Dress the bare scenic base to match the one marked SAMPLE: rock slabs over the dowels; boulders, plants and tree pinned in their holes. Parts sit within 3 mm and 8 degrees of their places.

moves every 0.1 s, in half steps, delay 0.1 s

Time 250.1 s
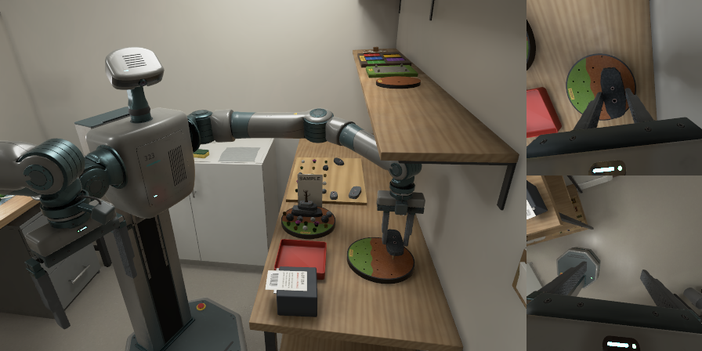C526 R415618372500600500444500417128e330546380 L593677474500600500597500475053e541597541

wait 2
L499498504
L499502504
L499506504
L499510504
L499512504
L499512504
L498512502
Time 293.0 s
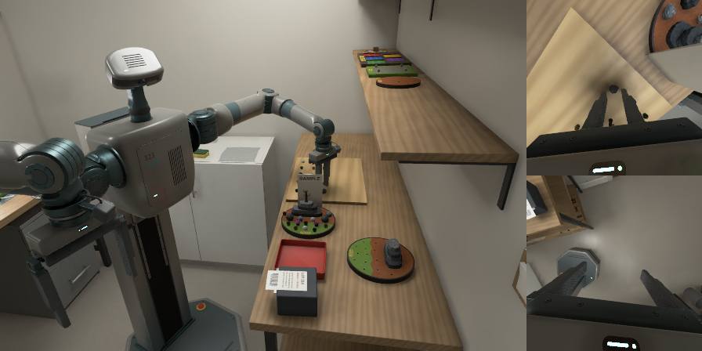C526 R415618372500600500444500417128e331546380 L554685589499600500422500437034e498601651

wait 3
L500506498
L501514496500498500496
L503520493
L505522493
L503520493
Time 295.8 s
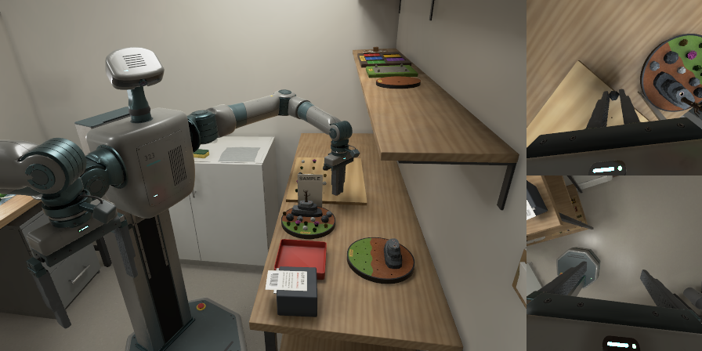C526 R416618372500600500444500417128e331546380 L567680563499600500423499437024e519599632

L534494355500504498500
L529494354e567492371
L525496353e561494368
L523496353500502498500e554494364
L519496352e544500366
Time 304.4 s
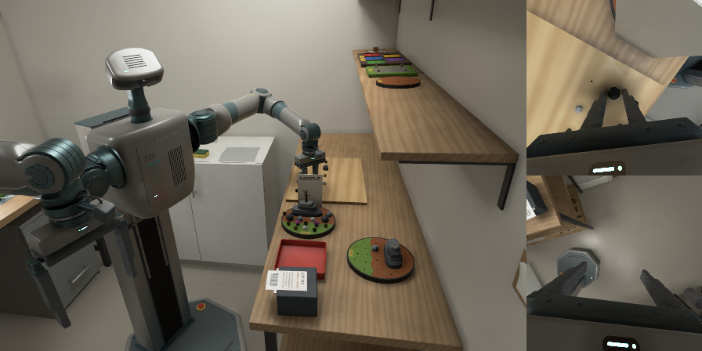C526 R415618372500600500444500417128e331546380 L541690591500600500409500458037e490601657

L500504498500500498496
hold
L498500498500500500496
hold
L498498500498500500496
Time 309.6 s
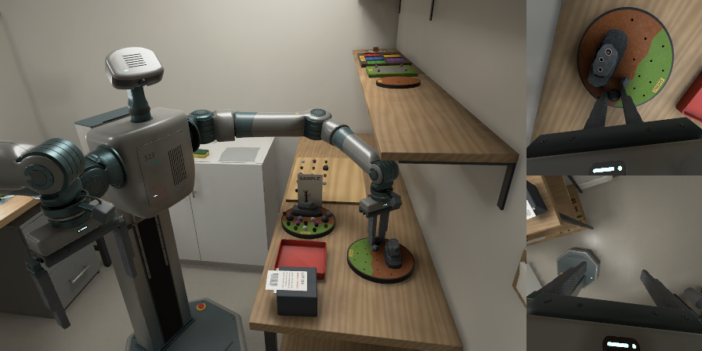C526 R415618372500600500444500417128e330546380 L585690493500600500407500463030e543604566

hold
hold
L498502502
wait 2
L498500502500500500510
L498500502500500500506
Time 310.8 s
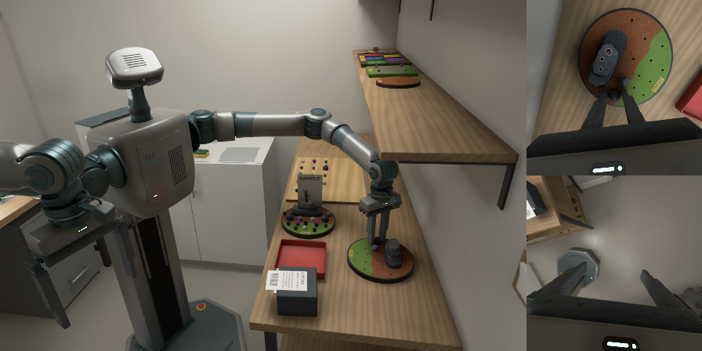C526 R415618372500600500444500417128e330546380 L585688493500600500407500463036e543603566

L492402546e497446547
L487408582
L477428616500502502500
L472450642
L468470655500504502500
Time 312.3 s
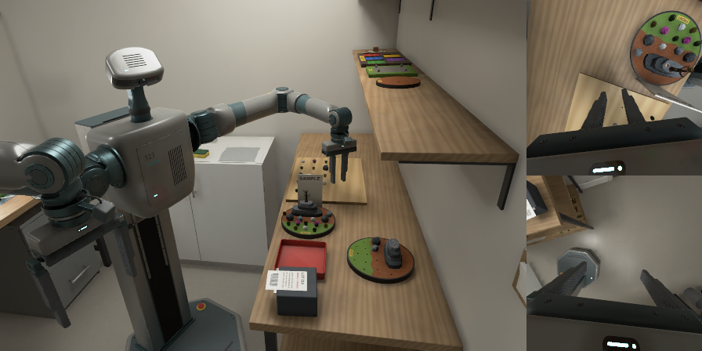C526 R415618372500600500444500417128e330546380 L565668571500600500404500471036e513597639

L435504651500506502500
L432504649500506502500e377528580
L428506648502506502500e375532572
L425512644500506500500
L423520643
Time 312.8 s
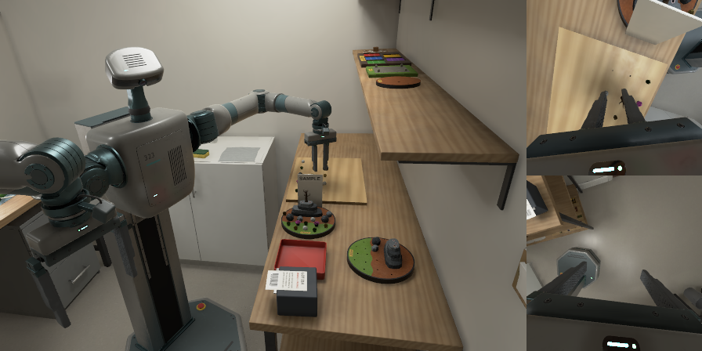C526 R415618372500600500444500417128e331546380 L552669603500600499403500475036e487603658

L426530636502504500500e372520546
L430542623e388520533
L443556596502502502500e413518523
L458562569e439514513
L475558541
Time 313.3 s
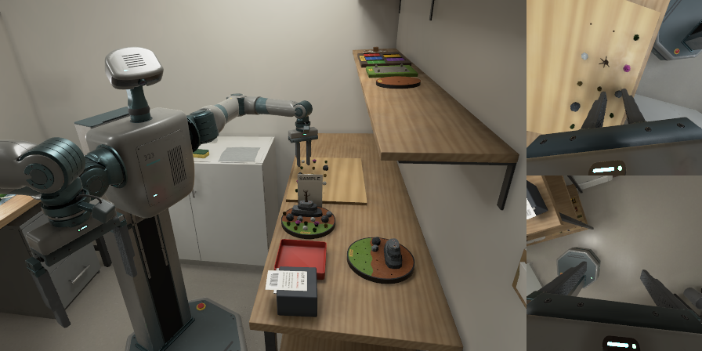C526 R415618372500600500444500417128e331546380 L537676630500600500402500478036e461608668

L486544521
L494524509
L496510503
hold
hold
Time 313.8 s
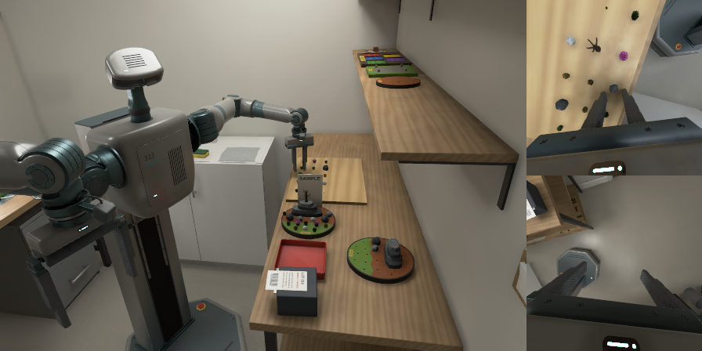C526 R415618372500600500444500417128e331546380 L534685635500600500402500478036e456609669

hold
hold
hold
L498498498
hold
hold
L498498498
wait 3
L500504498
L501512494500500500496
L500520492
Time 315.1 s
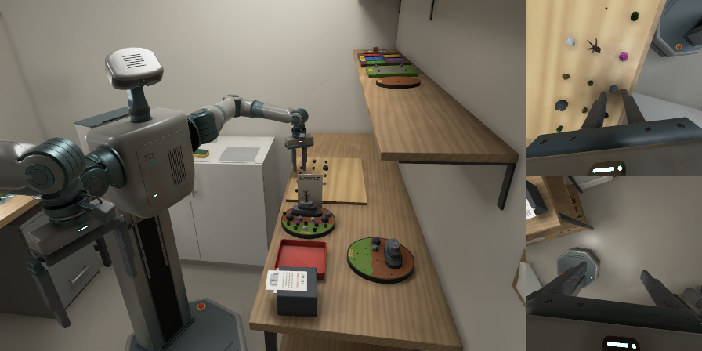C526 R415618372500600500444500417128e331546380 L534686635500600500402500478036e457609669

L500522490500500500497
L500518492
L501514494
hold
L498504500500500498496
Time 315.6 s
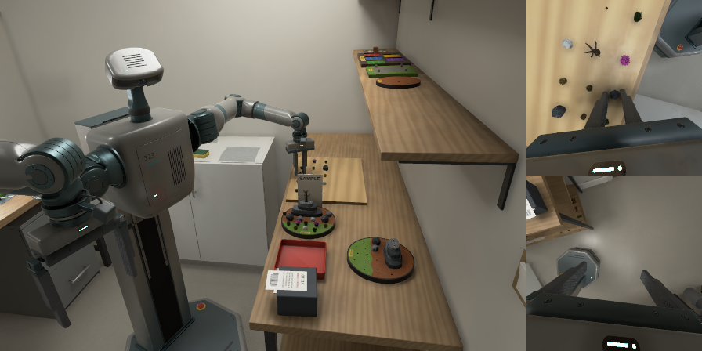C526 R415618372500600500444500417128e331546380 L534690633499600500402499478029e459609669

L498500500
L498498500500500498496
hold
L498498500500500500496
hold
L498498500
L498496500
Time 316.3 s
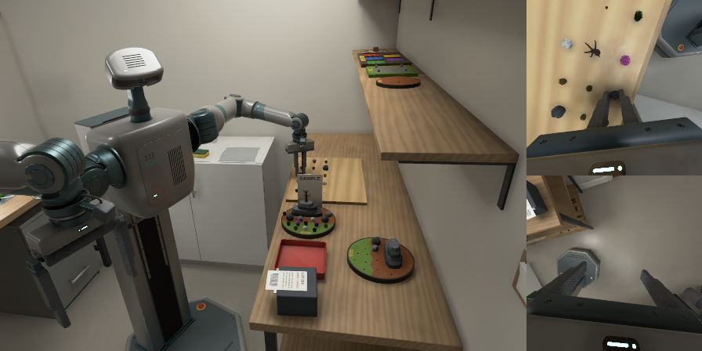C526 R415618372500600500444500417128e331546380 L534691633500600500402500478023e458609669

L498492500
L498484500e496504501
L498476500e496504501
L498460498e496502501
L499444496e500498500
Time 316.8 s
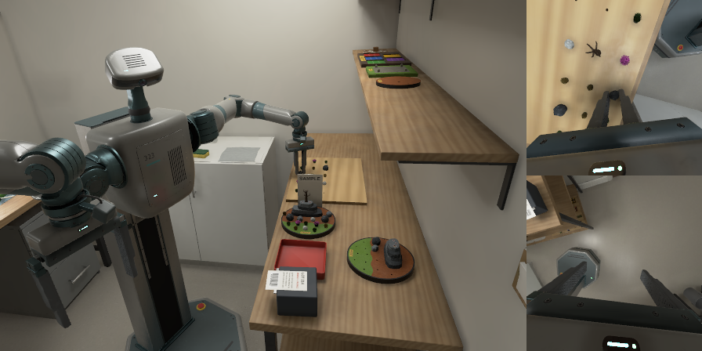C526 R415618372500600500444500417128e331546380 L534688633500600500402500478023e458609669

L508426486e512494498
L517418470e529488494
L537422438e563484486
L552434409e595486474
L566452384
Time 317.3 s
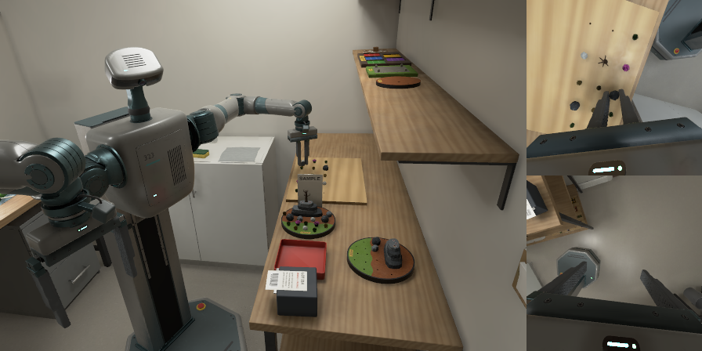C526 R415618372500600500444500417128e331546380 L538673626500600500402500478023e462608668

L569468371
L570480363
L567488359
L563492358498502500500
L560496356
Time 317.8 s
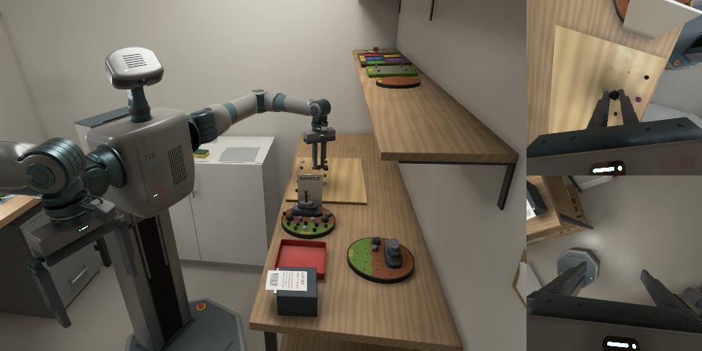C526 R415618372500600500444500417128e331546380 L554667599499600501402500478023e489602658

L558496355
L554496354500502498500
L551496352e604478395
L547498351500502498500e599478390
L545496351e592474383
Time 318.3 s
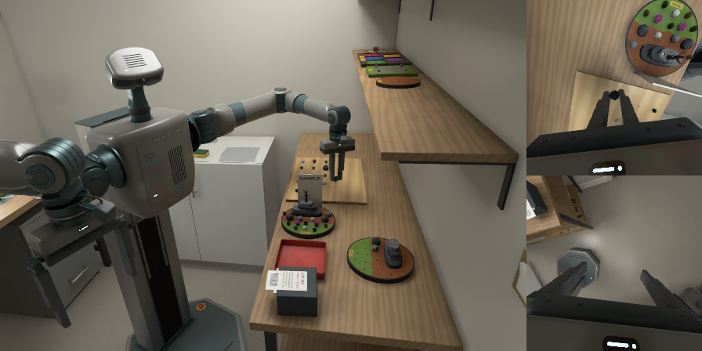C526 R415618372500600500444500417128e331546380 L566667568499600501402499480023e514598638

L541496350498502498500
L539494348
L535494349500502498500
L532496347500502498500
L530498346
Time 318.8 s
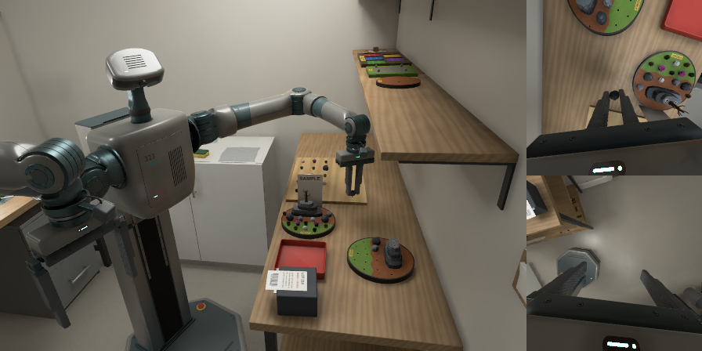C526 R415618372500600500444500417128e330546380 L575667536499600501402499481023e532593612

L528498346498502498500
L524498347e539492350
L522496347
L520494346500502498500
L515498344
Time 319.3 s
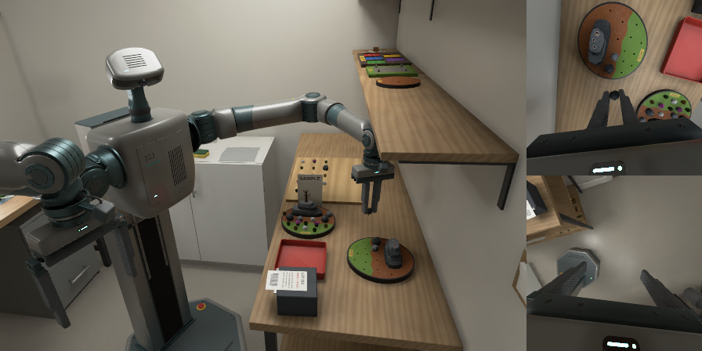C526 R415618372500600500444500417128e330546380 L581667503499600500402499482023e542592581

L513504345
L512514347
L509526352
L507544364e467532337
L504562381
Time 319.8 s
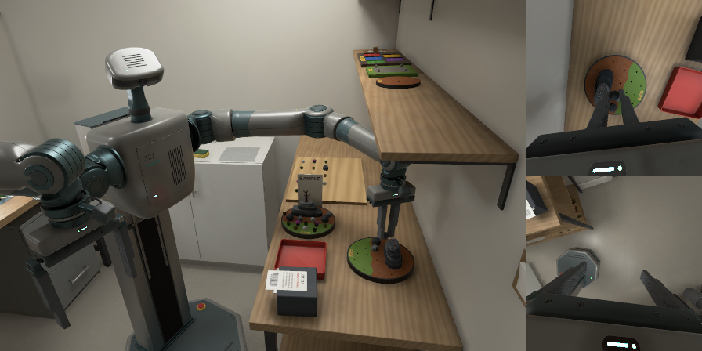C526 R415618372500600500444500417128e330546380 L584669470499600501402499483023e542595546

L504572414
L502574445
L501562475
L501546494498502498500
L500526500
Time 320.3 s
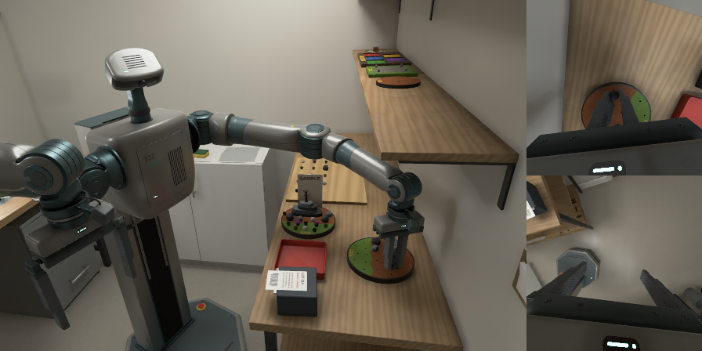C526 R415618371500600500444500417128e330546380 L585684454500600501402500483023e535604523

hold
L498502502500500500500
hold
hold
hold
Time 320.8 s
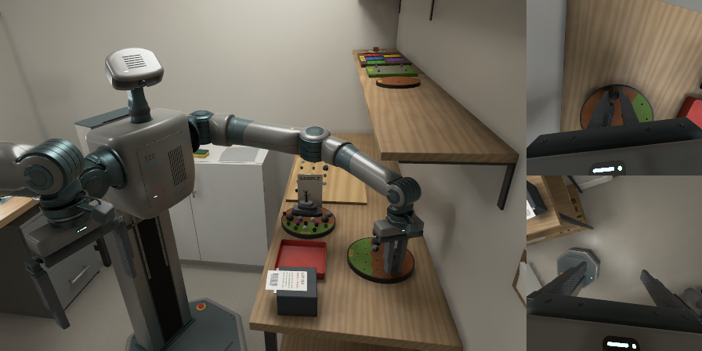C526 R415618371500600500444500417128e330547380 L585686454500600500401500483023e535606522

hold
hold
L498498509
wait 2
L499496504
hold
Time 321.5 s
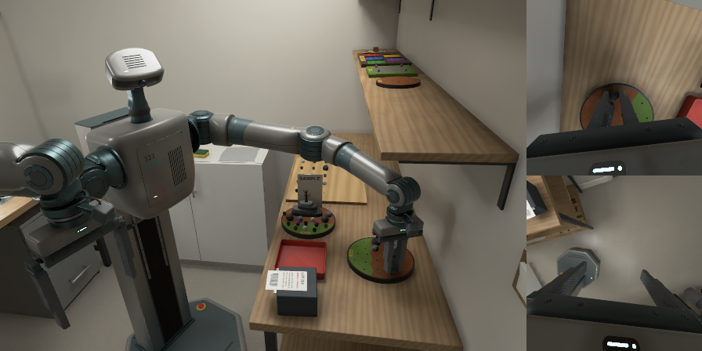C526 R415618372500600500444500417128e330546380 L585686454500600500401500483023e535606523

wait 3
L499500504
L499504504
L499506504
L499510504
L498510502
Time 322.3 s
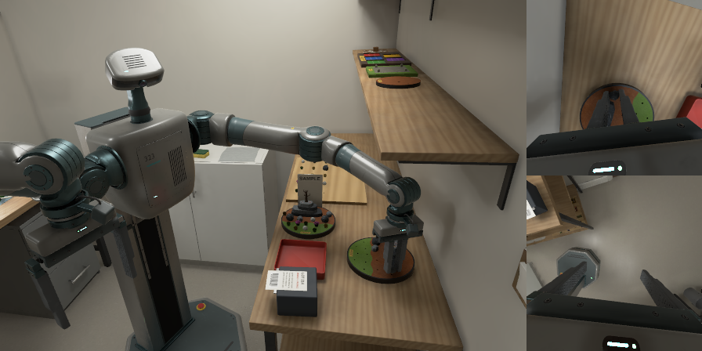C526 R415618372500600500444500417128e330546380 L585687454500600500401500483023e535607523

L498510502
L498510502
L499508504
L499506504
hold
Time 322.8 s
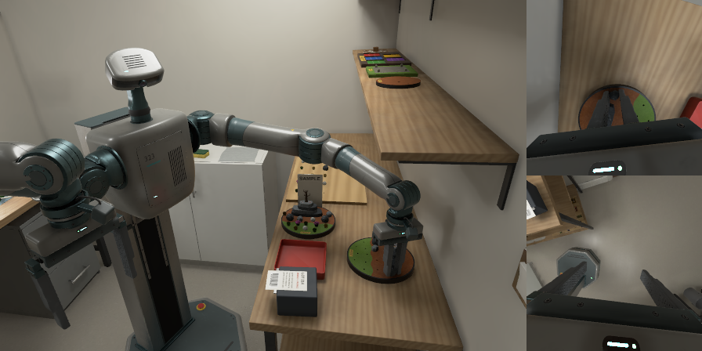C526 R415618371500600500444500417128e330546380 L585689454500600500401500483023e535608522

hold
hold
L499500504500500500510
L499500504500500500506
hold
L498496502
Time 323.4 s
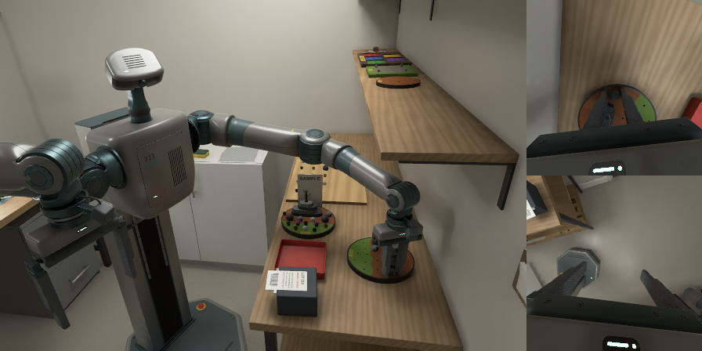C526 R415618372500600500444500417128e330546380 L585690455500600500401500483029e535609522

hold
L499484504
L497470507
L497442517
L495418529e517448537
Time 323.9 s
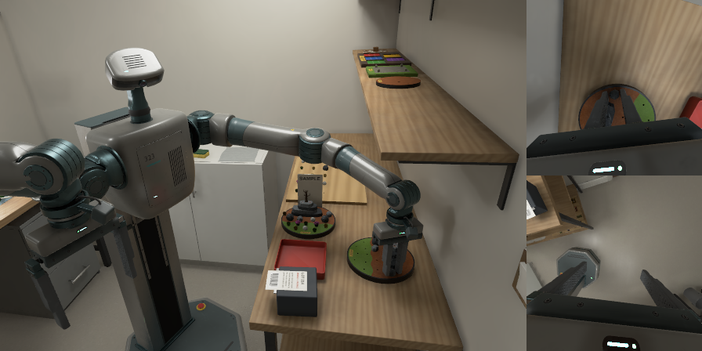C526 R415618371500600500444500417128e330546380 L585688455500600500401500483029e535608523

L493406558
L491406591500498500500
L486426623500494500500
L484448643500492502500
L482474654500490502500e516480662
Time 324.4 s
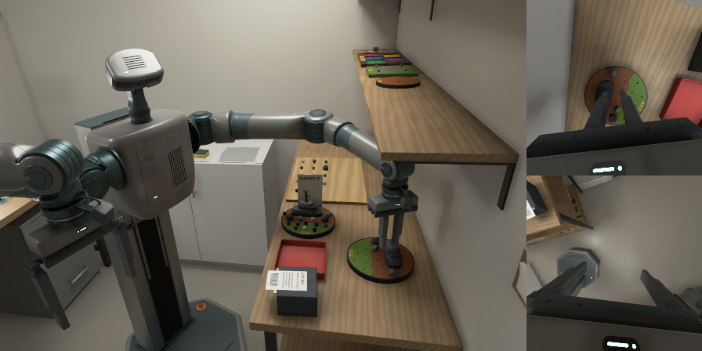C526 R415618371500600500444500417128e330547380 L584671467501600500402501482029e541596542

L483492658500488502500e507490657
L483502660500484502500e497494655
L483508660500482502500
L481512660500480502500
L481512660500478502504
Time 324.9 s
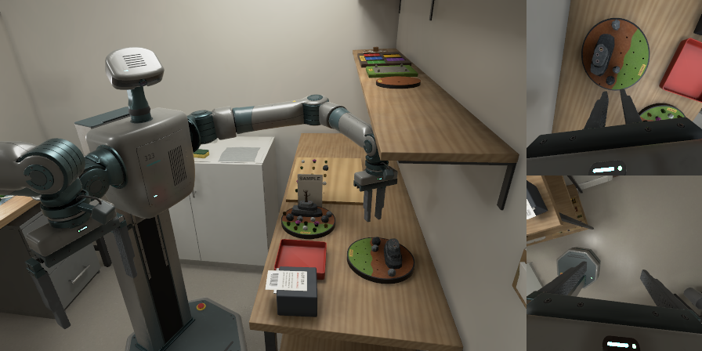C526 R415618372500600500444500417128e330547380 L581668500501600500404501473029e542593577

L481512660500478502500
L481512658500476502500e457506630
L483512658500476502500
L483512658500476502505
L483510658500476502500
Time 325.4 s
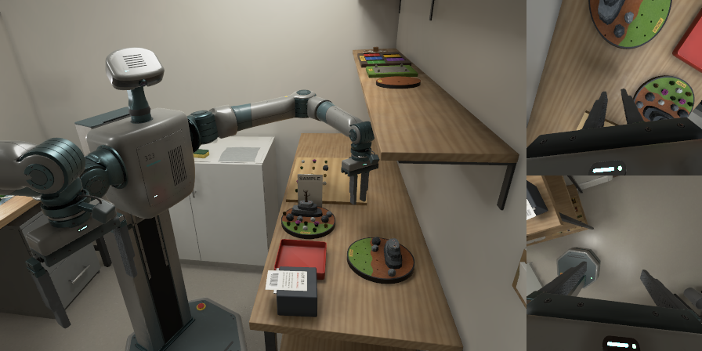C526 R415618372500600500444500417128e330546380 L577671534500600500410500457033e534594607

L483510658502476502503
L483510656502476500500
L483510656502476500500
L483512656500476500500
L481512656500476500500
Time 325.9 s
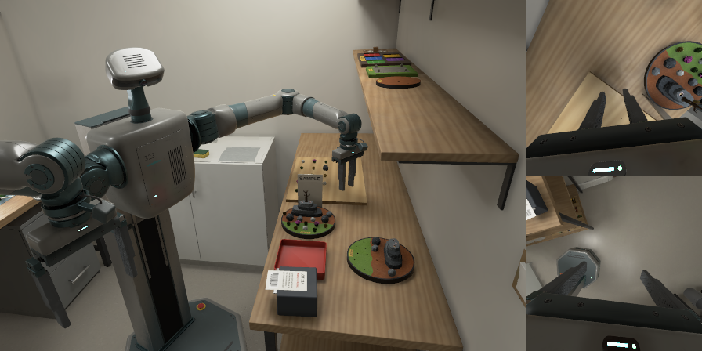C526 R415618372500600500444500417128e330546380 L574674567500600500419500442041e519598632

L481512656500478500500
L483510656502478500500
L483510656502480500500
L483510656502480500500
L483512658500484500500
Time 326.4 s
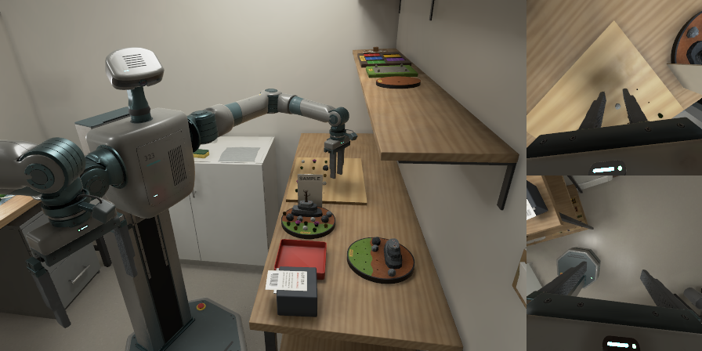C526 R415618372500600500444500417128e330546380 L571676600500600500429500429041e501601649

L483512658500486500500e431512542
L482514652500490500500e441514533
L482516644502492500500e450516528
L485516625
L487518604
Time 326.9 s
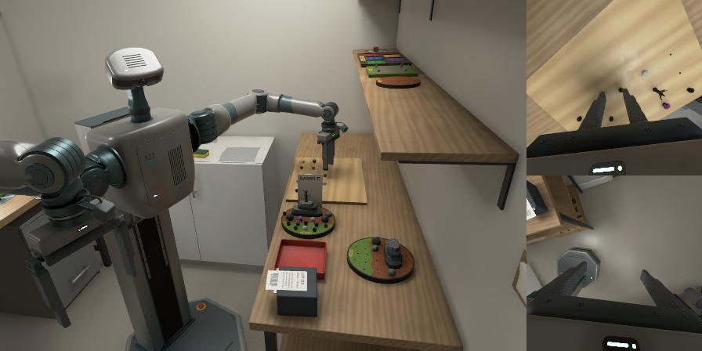C526 R415617372500600500444500417128e331546380 L567680633500600499437499423041e487603659

L490518575502498500500
L493518550
L495512525
L496506511
hold
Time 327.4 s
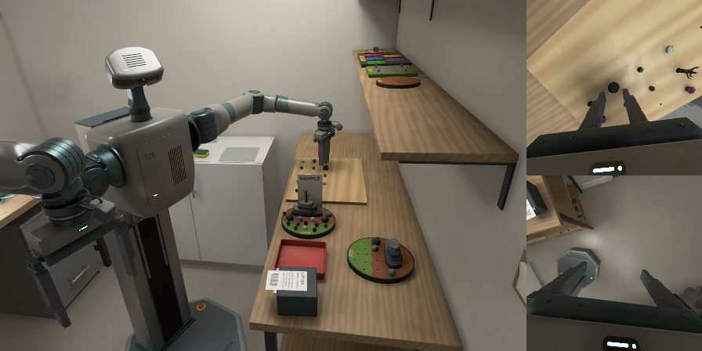C526 R415618372500600500444500417128e331546380 L566684648500600500438500422041e482604661

hold
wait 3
L497496496
L497496494
hold
hold
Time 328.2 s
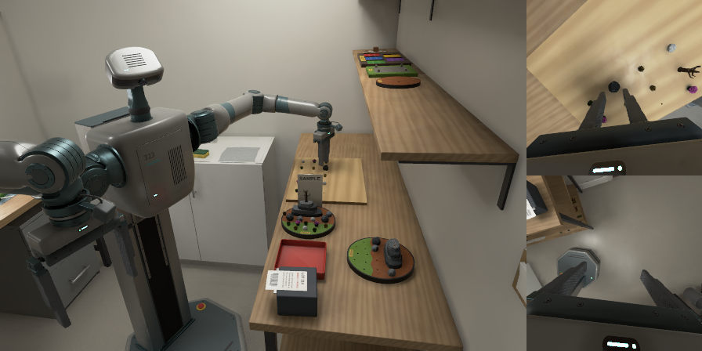C526 R415618372500600500444500417128e331546380 L565684648500600500438500422041e482603661

hold
L501506496
L505516493500500500496
L506524491
L509528492
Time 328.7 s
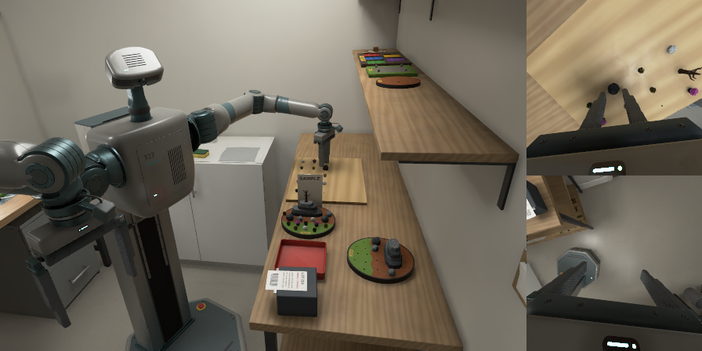C526 R415618372500600500444500417128e331546380 L566686648500600500438500422037e483603660

L507522493
L503516495
L501508496
L500504498500500498496
hold
